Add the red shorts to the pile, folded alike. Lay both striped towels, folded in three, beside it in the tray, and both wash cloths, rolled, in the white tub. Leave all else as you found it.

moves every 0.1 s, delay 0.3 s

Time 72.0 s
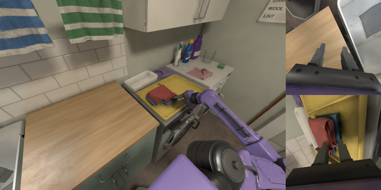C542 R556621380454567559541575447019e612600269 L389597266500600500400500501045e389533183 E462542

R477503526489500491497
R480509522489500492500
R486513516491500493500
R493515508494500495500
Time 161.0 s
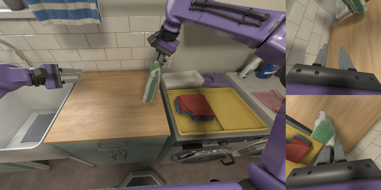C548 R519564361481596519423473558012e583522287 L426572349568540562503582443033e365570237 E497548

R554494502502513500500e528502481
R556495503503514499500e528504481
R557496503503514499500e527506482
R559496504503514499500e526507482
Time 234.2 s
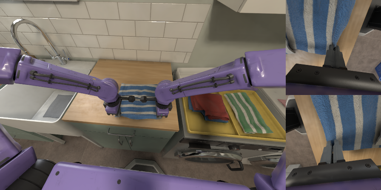C552 R521627315500600501500499600006e572517278 L465627317501600500491500400004e409519284 E506552

R500496501e496496496
R500498501
hold
hold
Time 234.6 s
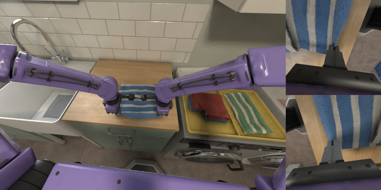C552 R521625315500600501499499600004e570515276 L465625318501600500491500400004e410517283 E506552

L500500500
hold
R500497501 L500497502
R501491504e495495494 L500491505
R501483509e495493492 L501483510
R502476515 L502476514
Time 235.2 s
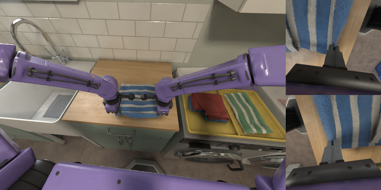C552 R521625316500600501499499600004e570515276 L465625318501600500491500400004e410517282 E506552

R502473519499500500500 L502473519
R502474523 L502474522499500501500
R502477526498500500500 L502477526498500501500e502502504
R502479529498500500500 L502479528497500501500e504505509
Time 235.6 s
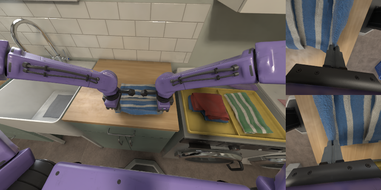C552 R522617321500600500500500600004e570513273 L466617323501600500491500400004e409516281 E506552

R501481531497500500500 L501481531497500500500
R501483533497500500500 L501483532497500500500
R501486534496500500500 L501486533497500500500
R502489535497500500500e495517520 L501490533497500501500
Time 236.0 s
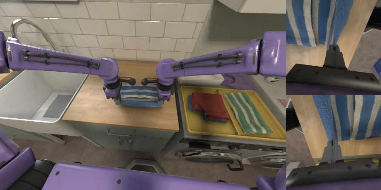C552 R522611329500600498500502600004e571514275 L466611331500600497491497400004e410517283 E506552

R502494535496500500500 L501494534496500501500
R502500535496500501500 L501500534496501501500e514515523
R501506535496500501500 L501506533495500500500
R501511535496500500500 L500511533495500500500
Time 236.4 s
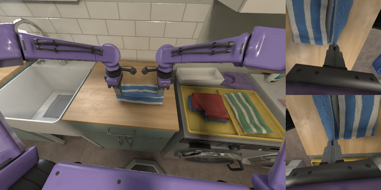C552 R522607342500600493500507600004e569520282 L466607343499600493491493401004e414519288 E506552

R501515534495500500500 L500515532495500500500
R501518532495500500500 L501518530495500501500
R502521529495500501500 L501521527495500501500
R502524526495500501500 L502524525495500501500
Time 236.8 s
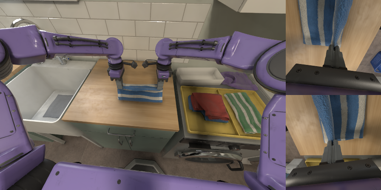C552 R523609352499599488500512599004e565529290 L466609353499599487491487401004e419526297 E506552

R502524521496500500500 L501524521496500501500
R501522516497500500500 L501522516496500500500e512525517
R501517510498500500500 L501517510e507519512
hold
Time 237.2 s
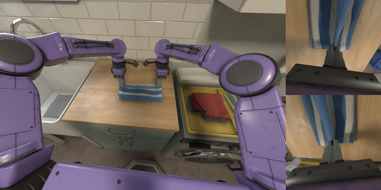C552 R523617361498598482500518598004e559542297 L467617361498598481491481402004e426534304 E506552

hold
R500500500500500500500 L500500500
hold
R500500500
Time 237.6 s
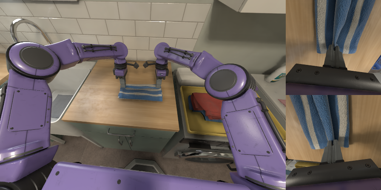C552 R524621363498598480500520598004e557548299 L467621364499598479491479403004e428539307 E506552

R500500500500500500505 L500500500500500500510
R500500500502500500500 L500499500502500500506
R500498500505500499515 L500499500505500500510
R500498499509500499500 L500498500509500500500
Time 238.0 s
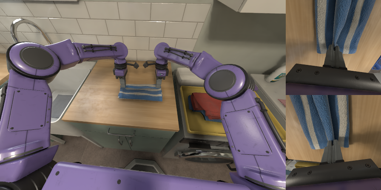C552 R523621363498598480500520598008e557548299 L467621364499598480491480403011e428539307 E506552

R500498499512500499511e512474490 L500498499512500499511
R500499499514500499500 L500498499514500499500
R500499499515500499512 L500499498515501498511
R500499498515500499500 L500500499515500498500
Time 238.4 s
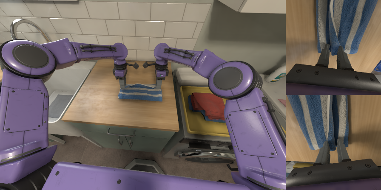C552 R524621363499599490500510599034e559543297 L467621364499599490491489401035e426535305 E506552

R500499498515500499506 L500500498515500498506e487485486
R500500498513500498500 L500499498513500499500
R500500498510500499500 L500499498510500499500
R500500499506500499500
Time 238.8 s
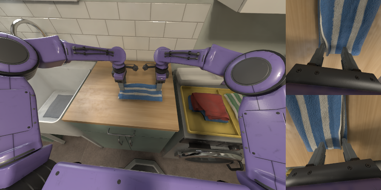C552 R523621363500600507500493600052e562534293 L467621364501600507491507401052e422529300 E506552

hold
R500500500501500500500 L500500500501500500500
R500500500
hold
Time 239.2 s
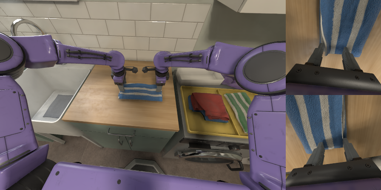C552 R523621363501599514500486599052e561529290 L467621363501599513491513401052e420527298 E506552

hold
R501502502 L500503503
R502505505 L499506506
R504507509 L498507511
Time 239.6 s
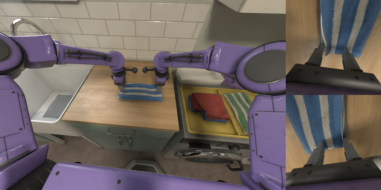C552 R523621363501599514500486599052e561529290 L467621363501599514491514401052e420527298 E506552

R504506514 L498507515
R503504518 L499505520
R502502522 L501503525
R502501525e497522512 L502501528
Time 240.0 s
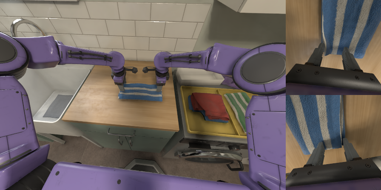C552 R524623366501599514500486599052e561531292 L466623367501599514491514401052e421529300 E506552

R502501526 L503500528
R502501523 L503500525
R502499518 L502499520
R502492509500496499500 L498492512501500500500e500505503
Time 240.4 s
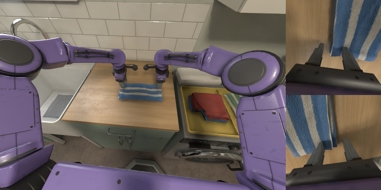C552 R525623373501599514500486599052e560538295 L467623375501599514491514401052e424533304 E506552

R502486502500492499500 L495485506502500500500e494498498
R502486498 L494485501
hold
hold
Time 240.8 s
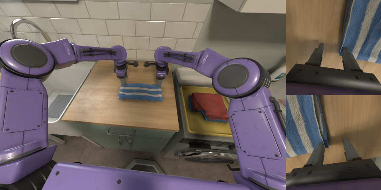C552 R526621377501599514496486599052e559542297 L467621380501599514491514401052e425536305 E506552

R501500501500499500500
R500500501
hold
hold
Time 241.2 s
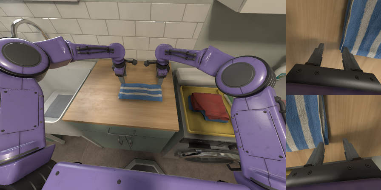C552 R526619377501599514492486599052e560540297 L466619380501599515491515402052e424535305 E506552

hold
R501487495500495499500 L492484499501500500500
R502477491500490498500 L484470499502500500497
R502475488500485499500 L478464497501501500500
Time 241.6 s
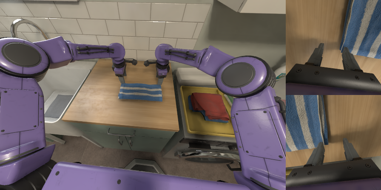C552 R526619377501599514492486599052e560540297 L466619380501599515491515402052e424535305 E506552

R500483486500482499500 L477470494500502500500
R499493488500480500500 L477479492498503500500
R499498490500478500500e518496496 L478484493498504501496e481496490
R500501491500478501500 L478487490497504501500
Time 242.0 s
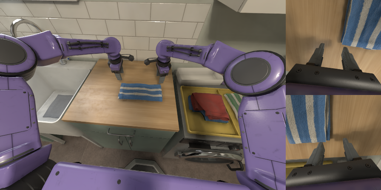C552 R526613374501599514478486597052e563535294 L460610379502599517490517402049e420530301 E506552

R499500490500478501500 L479487487497504501500
R499500489500478501500 L478487484497504501500
R499500489500478501500 L478488482497504501496
R499500489500477501500 L478489480497504501500
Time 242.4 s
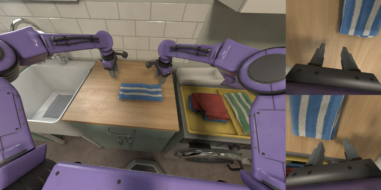C552 R526612370496599514452486586052e568534293 L452604375502599514485514402045e413529297 E506552

R500501490500478501500 L478491479496504500500
R499501490499478501500 L478491476496504500500e477497482
R499501489499478500500 L477491474497504501496e476498480
R499501490500478500500 L476492472497504501500e475498478
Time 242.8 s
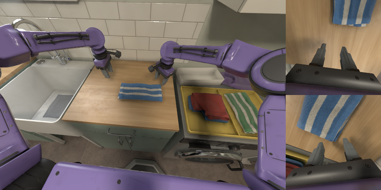C552 R526612366491599512431485571052e573534292 L444601369502599510481510402041e407526291 E506552

R499501489500478501503 L476493470497504501500e476499477
R499502489500478501500 L477494468496504501500e475500475
R499502490500477501500 L477495467496504501496
R499502490500477501500 L476495465496503501500
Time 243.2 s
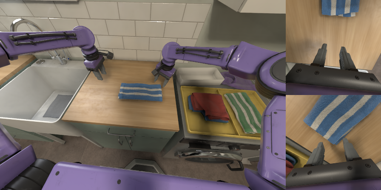C552 R525613363489599510417485554055e578535292 L438598361501600507477508403037e399526284 E506552

R498502490500478501500e511509502 L476496463497503501500
R498503490500478501500e511510502 L475497461497504501500
R498503490500479501500e509510502 L476498460497504501497e472512467
R499503492500481501500e507508502 L479499464497504501500e473518472
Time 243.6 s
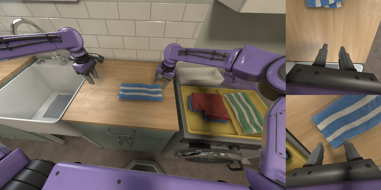C552 R525613360485599506406484531055e581537291 L430596350501600504472504404033e390526275 E506552

R499503494500485500500e504506501 L484499471497503501500e476521480
R499501496500491500500 L490500482e484517488
hold
hold
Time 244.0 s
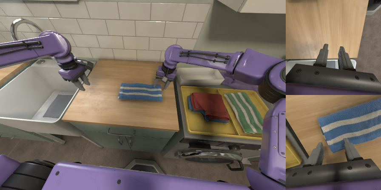C552 R525614357484599503402483509055e584540292 L423596338500600501468501405030e381532265 E506552

R501500500
hold
hold
R500505500
